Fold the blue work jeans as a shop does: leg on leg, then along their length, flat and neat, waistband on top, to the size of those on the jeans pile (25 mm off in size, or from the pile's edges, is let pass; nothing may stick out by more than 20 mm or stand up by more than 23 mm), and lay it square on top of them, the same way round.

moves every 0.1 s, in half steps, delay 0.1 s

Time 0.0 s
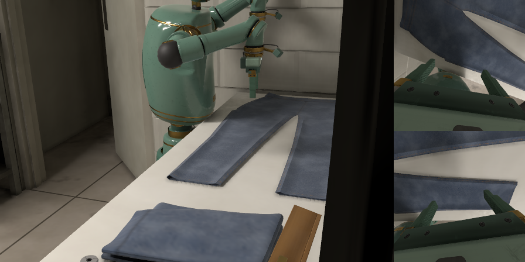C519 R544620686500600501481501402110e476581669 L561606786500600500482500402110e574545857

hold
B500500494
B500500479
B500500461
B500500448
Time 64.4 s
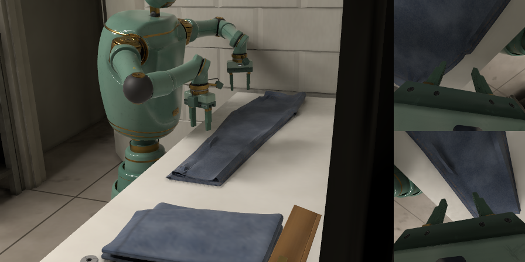C519 R497651686500600501570500429061e450598631 L544652813500600500400500498061e525591882

R500496489498504501500
R499498498500502500500
R500498500
hold
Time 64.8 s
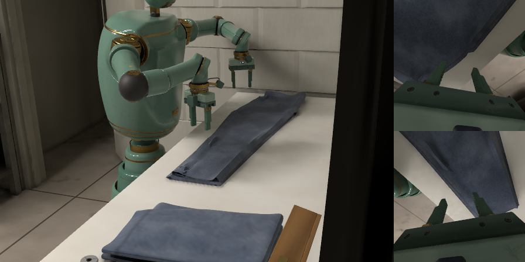C519 R497650683500600500568500426061e448597631 L546651814500600500400500495061e524590883

hold
R498500501 B503500500
B509500500
B516500500
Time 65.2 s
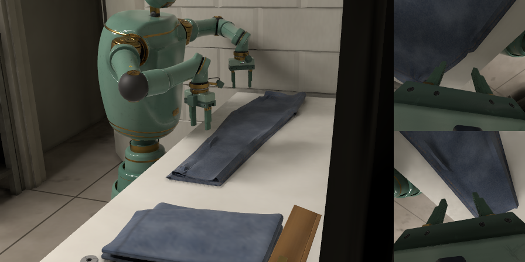C519 R497649683500600500568500427061e449597630 L547651814500600500400500495061e525590883

B521500500
B523500500
B524500500
B523500500
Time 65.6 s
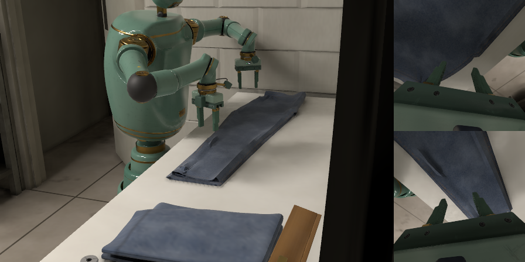C519 R505650680500600500568500427061e455597628 L554651811500600500400500495061e531590880

B520500500
B514500501
B508500501
hold
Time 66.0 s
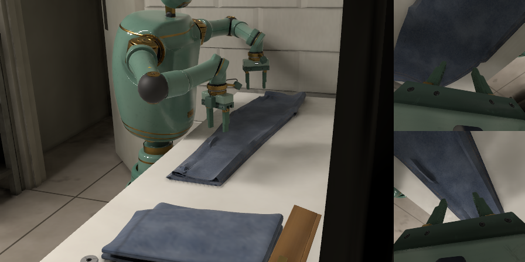C519 R512650677500600500568500427061e463597625 L562651808500600500400500495061e539590877

hold
hold
hold
R497500493500504500500 L504498505500496500500
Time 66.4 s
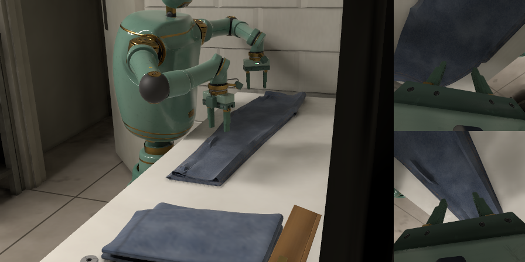C519 R513650677500600500568500427061e464597624 L562651808500600500400500495061e539590877

R493500483500508500500 L512498512500492500500
R487502469500516500500 L524496521500486500500
R482504457500524500500 L534496529500478500500
R478506446500530500500 L541496537500472500500
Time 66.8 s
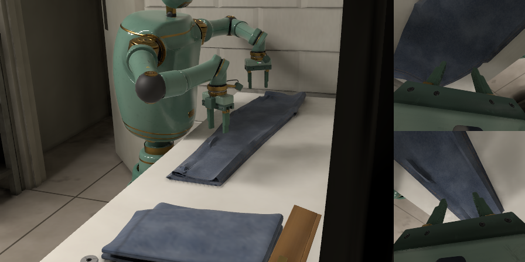C519 R512650673500600500563500423061e460596624 L565651810500600500401500490061e538589878

R476506441500532500500 L545496542500468500500
R474508443500534500500 L544496543500466500500
R475510445498536501500 L543496541500466500500
R479512448498536501500 L539496538499468498500
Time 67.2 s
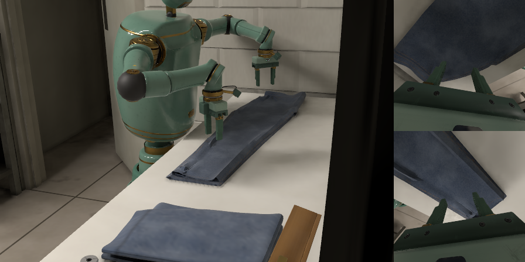C519 R507651662500600501544501410061e446594623 L574650819499600500406499467061e535588880

R480512452500534500500 L539498536501468497500
R480512456500534500500 L536498535502466499500
R481512460498534501500 L533498532500466500500
R482514462498534501500 L531498533500466500500
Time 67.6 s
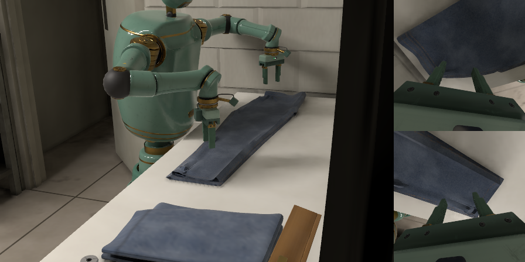C519 R502654651500600500516501401061e436591624 L583650827500600500418500443061e534588880

R482518462499534498500 L531500533500466500500
R481522465499532498500 L530500531500466500500
R479524465500532500500 L527500530500466500500
R479526470500534500500 L525502529502466499500
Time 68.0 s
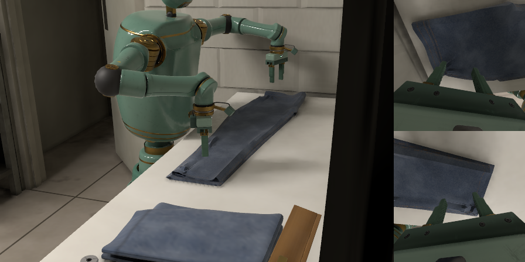C519 R499659643500600500491500400061e430590625 L590650834499600500435499424061e534588880

R481526475500532500500 L524502527501466497500
R483524481498528501500 L520502522499468498500
R488522486500524500500 L514502518500472500500
R492516490499518498500 L506502510500480500500
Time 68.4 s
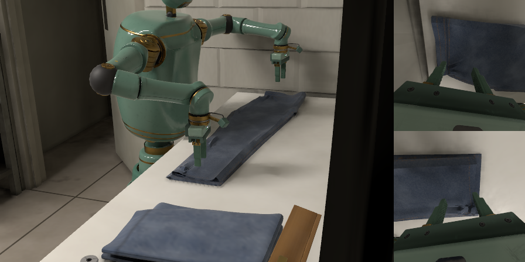C519 R495664638500600500469500405061e427589625 L594651839500600500455500411061e535588880

R494510496499512498500 L504502505500488500500
R497504499 L502500504
hold
hold
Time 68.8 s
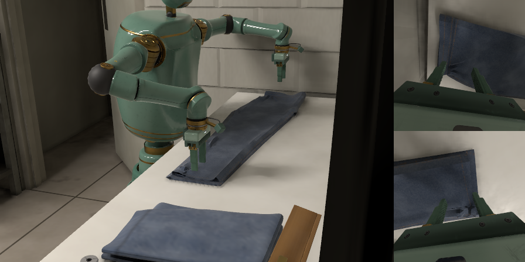C519 R494666637500600500462500407061e427589626 L595651840500600500462500407061e535588880

hold
R498504501
R497512503
R495520504501500502500
R493524505
